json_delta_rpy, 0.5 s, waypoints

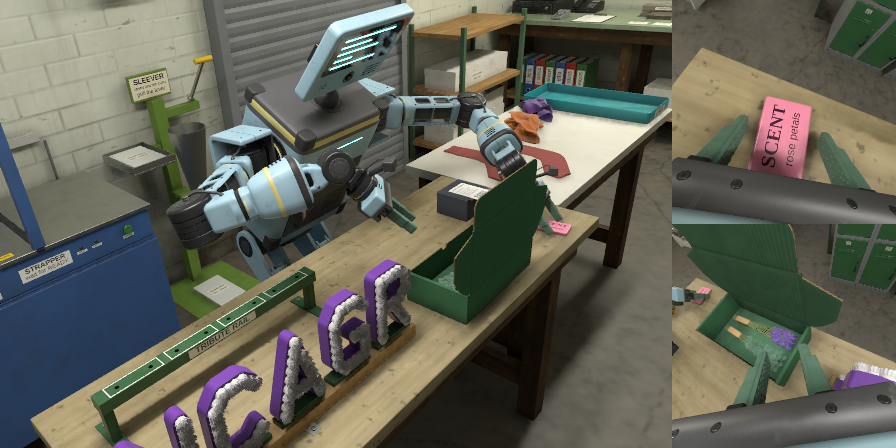R 536 -192 245, 54 49 -69, 65 -76 -4, 35. L 634 374 18, 64 7 -77, 14 -99 2, 84. Base. Camera 1174 -1063 829, -62 63 -47, 74 67 -7

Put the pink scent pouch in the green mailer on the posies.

{"right": {"position": {"x": -0.2, "y": 0.2, "z": 0.0}}, "left": {"position": {"x": 0.1, "y": 0.5, "z": -0.3}, "rotation": {"roll": 0.0, "pitch": -0.1, "yaw": 0.0}, "grip": 0.74}, "base": {"forward": 0.0, "left": -0.2, "turn_left": 0.0}}
